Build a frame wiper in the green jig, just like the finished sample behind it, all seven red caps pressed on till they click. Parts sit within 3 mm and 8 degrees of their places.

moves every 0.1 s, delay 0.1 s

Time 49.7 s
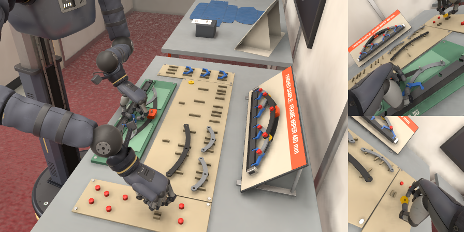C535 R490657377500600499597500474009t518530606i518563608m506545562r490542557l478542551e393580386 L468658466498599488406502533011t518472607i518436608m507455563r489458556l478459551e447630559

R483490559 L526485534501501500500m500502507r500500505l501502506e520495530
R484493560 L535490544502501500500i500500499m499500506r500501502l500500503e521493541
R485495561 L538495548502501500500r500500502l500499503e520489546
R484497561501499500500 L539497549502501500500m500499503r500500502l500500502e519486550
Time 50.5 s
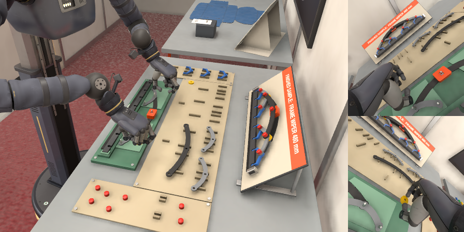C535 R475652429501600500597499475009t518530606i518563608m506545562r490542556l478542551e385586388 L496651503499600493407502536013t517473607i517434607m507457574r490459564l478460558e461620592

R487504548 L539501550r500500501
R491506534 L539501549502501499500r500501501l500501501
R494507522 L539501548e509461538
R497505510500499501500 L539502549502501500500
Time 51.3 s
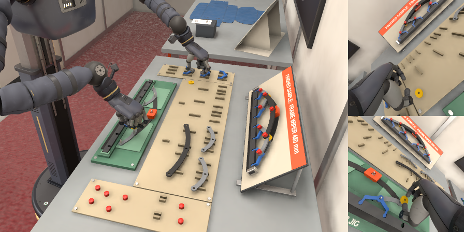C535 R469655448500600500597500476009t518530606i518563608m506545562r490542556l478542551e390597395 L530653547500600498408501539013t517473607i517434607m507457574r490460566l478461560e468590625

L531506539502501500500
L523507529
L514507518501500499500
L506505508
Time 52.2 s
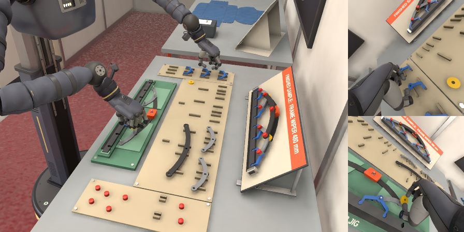C535 R469655448500600500597500476009t518530606i518563608m506545562r490542556l478542551e390597395 L543657564500600500408500540013t517473607i517434607m507457574r490460566l478461560e469581629

R499502500497500496500t500504498i501493496r500501500 L500506499
R499504500495500494500 L500511499
R499505500497500496500 L499512500
R500506500 L500510501t500495499i500504500
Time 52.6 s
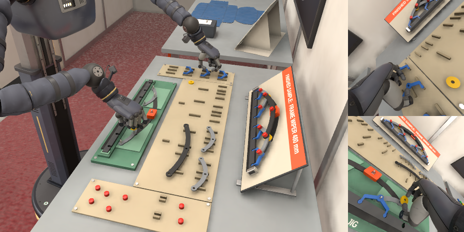C535 R469656448505600496597494477009t518530607i518563608m506545562r490543556l478542551e389598396 L543660563500600500408500540013t517473607i517434607m507457574r490460566l478461560e469583628

R499508500 L500507500i501505500
R500509500
R500508500 L500501500i501505500
R500507500 Lt500499500i500505500
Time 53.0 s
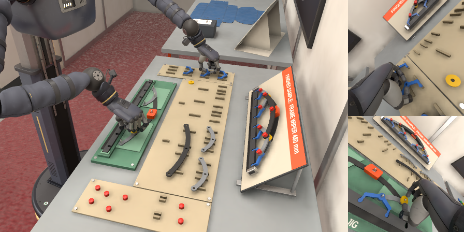C535 R469659448505600496597494476009t518530607i518563608m506545562r490543556l478542551e388599397 L543662563500600500408500540006t517468606i518439608m507457574r490460566l478461560e469585627

R500504500 Lt500498500
Lt501501500i500501500
Lt501498499i501502498m500500499r500500499l501500499
Li501503498m500500497r500500497l501500497
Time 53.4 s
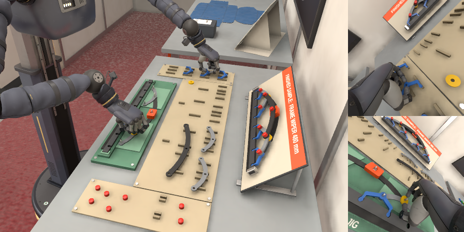C535 R469660448505600496597494476009t518530607i518563608m506545562r490543556l478542551e388600397 L543662563500600500408500540005t517469606i518441608m507457574r490460566l478461560e469585627

Lt500496498i500504498
Lt500496498m500500497r500500497l501500497
Rt500503499i501495498 L500499500t500496498i501506498m500500497r500500497l501499497
Rt500501499i500498499 L500494500t500495498m500500497
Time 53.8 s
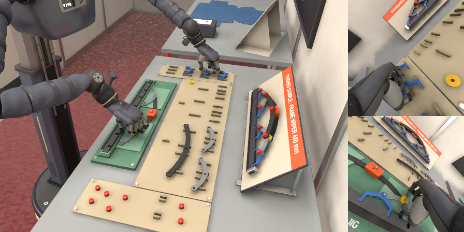C535 R469660448506600496597494476009t518530607i518563608m506545562r490543556l478542551e388600397 L543662563500600500408500540004t518468606i518441608m507456570r490460562l479461557e469585627

R500499500t500499500i500501500 L498488497t500494497i501507497m500500497r500500497l500499498
Rt500497500i500502500 L489484483
R500497500t500496501i500504500 L478484467m500500497r500499497l500500498
R499489500t499495501i499506500m500499504r500499502l500499501 L470487455e500517490
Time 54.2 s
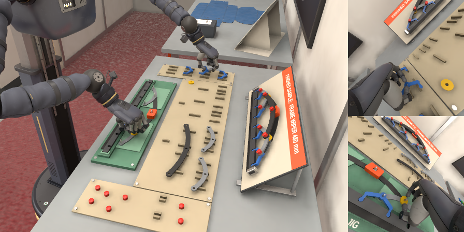C535 R469660448505600496597494476012t518528607i518564608m506545562r490543556l478542551e388600397 L540657558500600500408500540004t517467607i518441608m507456567r490460559l479460554e469583628

R499483500t499497500i499505500m500498507r500500504l501498505 L469491453m500500497r500499498l500499498e502521486
R499487500t499498499m500498508r500499504l500499503 L480495469e507509490
Rm500500506r500497505l501498504 Le511491498
Rm500501505r500497504l501498503 L500500500m500499499r500499499l500499499e513482502
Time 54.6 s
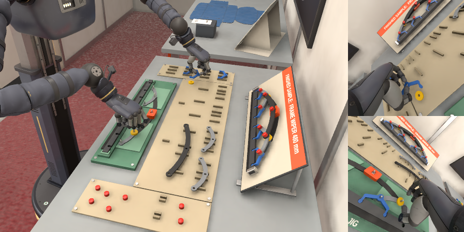C535 R468655448506600496597494476017t517524607i517570608m506543571r490541561l478540555e388598396 L529654543501600500408500540004t517467607i518441608m507456564r490459557l478459552e471588623

Rr500499504 Le513482502
Rr500501503l500500502 Le512483501
Rm500500501r500500502 L500499499499501500500r500498499e511484500
Rr500500502 Le510485500
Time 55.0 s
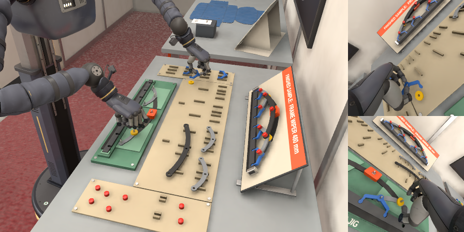C535 R469655448505600496597494476018t517524606i517570608m506544574r490540565l479538558e388598396 L529654543500600500408500540004t517467607i518441608m507455563r490458556l478458551e475582624

R504498497t500502500i500499500l500500501 L496500496e509491497
R518492486t500503499i500497499r499500500 L484498477e509507488
R531489474500500501500t501503500i501497500 L471497456e510524477
R540491466501500501500t500502499i500498499r500500499 L465497446
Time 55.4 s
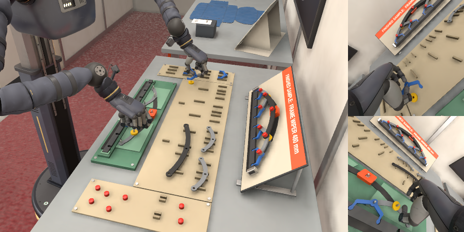C535 R474653444505600495597494477015t517526606i517568607m506544574r490540566l479539559e389597395 L525653536500600499409501541004t517467607i518441608m507455563r490456556l478458551e479580622

R544496463502500501500t500501500i500499500r501500500e520486495 L465497445
R544499463i500498500e523488497 L465497447
R544499464501500501500t500499501i500500501r500500501e524490500 L465498448
R544501464501500501500t500501500i500498500r499500500e526493503 L464499447
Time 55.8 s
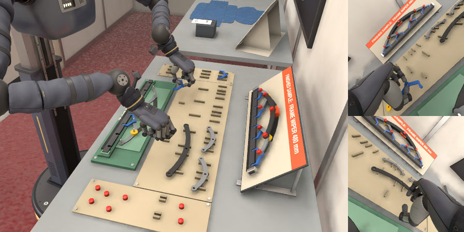C535 R495651427503600497597497476013t517527606i517566608m506544574r491540566l479539559e401590393 L508652509500600499409501541004t517467607i518441608m507455563r490456556l478458551e484599601

R545502463501500501500t501500500i500501500e528493505 L464499447
R544505463501500501500e530495508 L465500447
R543506464i500501500e532495511 L465500447
R538508469501500500500 L465500447
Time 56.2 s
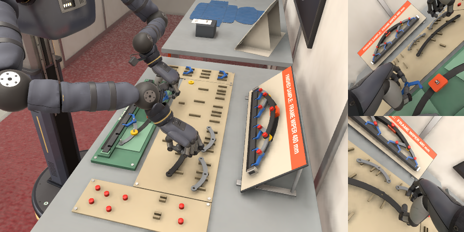C535 R515653411501600499597499476013t518527606i517567608m506544574r490540566l478539559e415587397 L493652486500600500409501541004t517467607i518441608m507455563r490456556l478458551e482611576

R531508474 L465500447
R521509482500500500500 L464501448e488507441
R512509489 L464501448e489501442
R505507495 L465502447e482500444
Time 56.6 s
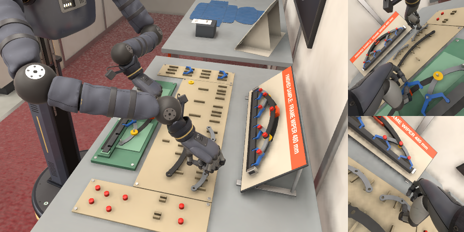C535 R525656403500600501597500477013t518527606i517567608m506544574r490540566l478539559e423587401 L479652466501600500409501541004t517467607i518441608m507455563r490456556l478458551e478616557

L465503448e478498446
L468503453e487488449
L472504460499501500500e494481455
L481505470e493486468
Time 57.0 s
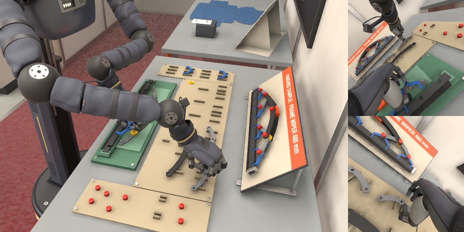C535 R525657402501600500597499476013t518527606i517567608m506544574r490540566l478539559e425587403 L465654444501600500409501541004t517467607i518441608m507455563r490456556l478458551e471613532

L488505482e491494481
L494503492
R500499501
hold
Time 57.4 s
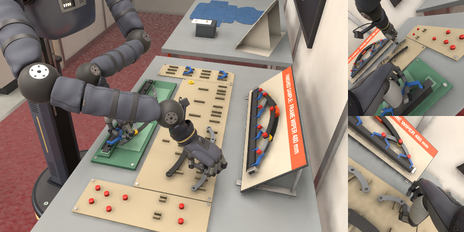C535 R525657402501600500597499476013t518527606i517567608m506544574r490540566l478539559e424587403 L460656436501600499409501541004t517467607i518441608m507455563r490456556l478458551e468609523

hold
hold
R500501500 L500500500499499500500
R500505500 L500500501496496500500
R500510501 L500501502494494500500
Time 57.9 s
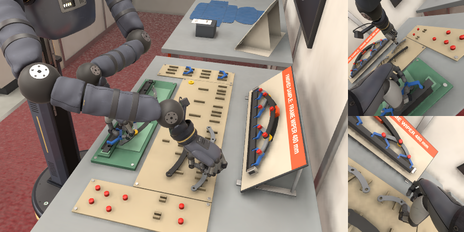C535 R526658402501600500597499476013t518527606i517567608m506544574r490540566l478539559e425587403 L461656436501600499409501541004t517467607i518441608m507455563r490456556l478458551e468610523

R500512501 L500502502496495500500
R500510500t500504500i501496500 L500503501
R500506499t500505500i501495500 L500504500
R500503500 L499505499
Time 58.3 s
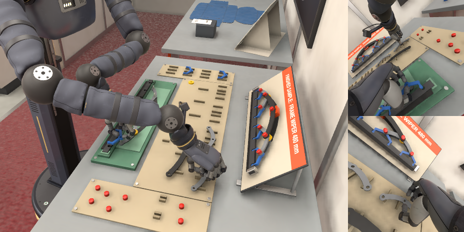C535 R526662403500600500597500476012t518528606i518566608m506544574r490540566l478539559e425589405 L461656437501600493406503535004t517467607i518441608m507455563r490456556l478458551e467611524

Ri500495500 L500504500
Ri500495500 L500503500
Rt500501500i500495500 L501503500
Rt500499500i500499500 L500504500
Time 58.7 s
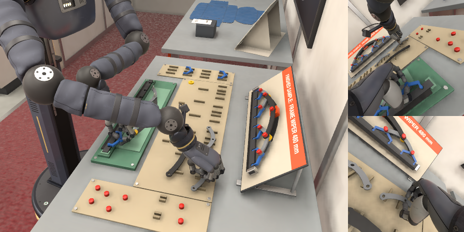C535 R526663403501600500597499476005t518532606i518560608m506544574r490540566l478539559e426589405 L461658437501600493406503535004t517467607i518441608m507455563r490456556l478458551e467612524

Rt500502498i500498498m500500499r500500499l500501499 L500505500
Rt500503498m500500497r500500497l501501498 L500505500
Rt501504498i501496498l501500497
Rt500504499m500500497r500500497l501500497
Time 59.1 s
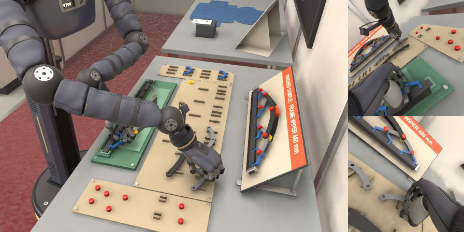C535 R526663403501600500597499476004t518532606i518559607m507544573r490540565l478539558e426589405 L461660437501600493406503535004t517467607i518441608m507455563r490456556l478458551e466612525

Rt500504498i501494498m500500497r500500497
Rt500502499i501496499m500500497l501501498
R500501500m500500497r500501497l500501498 Lt500495497i501506497
Rm500500497r500501498 Lt500498499i500502499
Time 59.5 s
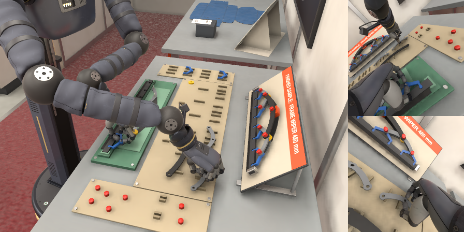C535 R526663403501600500597499476004t518533606i518559608m507544569r490540561l479540555e426589405 L461660437501600493406503535004t517467607i518441608m507455563r490456556l478458551e466612525

R500501500500500501500 L500499500t500501500i500499500
Rt499503498i500496498r500501499 Lt500503501i500498500
Rt499504498i500495498m500501499r500501498l500501499 L500497500t500504500i500496500
Rm500501498l500501498 L500491501t500505501i499493500m500501504r500501502l500501501
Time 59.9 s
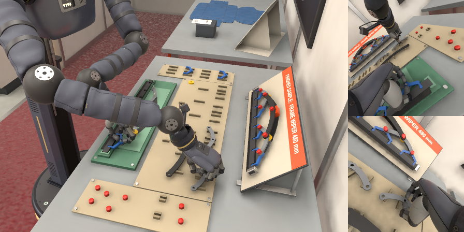C535 R526663403500600500597500476004t518532607i519559608m507544566r490541559l478540554e426589405 L461660437501600493406503535005t517468607i518440608m507455563r490456556l478458551e466612525

Rt500505497i501494497m500501498r500501498 L502485504t500503500m500501507r500502506l500501503
Rt500506497i501493497m500500498r500501498 L514484516m500502507r500502504
Rl500500499 L527487531t500500499m500500506r500503504l501502506e531496527
Rm500500499r500501499 L535491541501499500500m500500504r500502504l501501503e537494537
